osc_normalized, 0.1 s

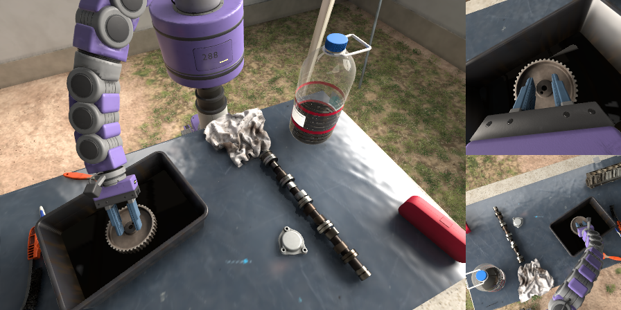R 653 -412 81, 67 -6 -74, -9 -100 -1, 35. Base. Camera 979 -230 693, -56 19 -80, 37 93 -4

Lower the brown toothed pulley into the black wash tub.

[0.004, 0.000, -0.054, 0.000, 0.000, 0.000, 1.00, 0.000, 0.000, 0.000]
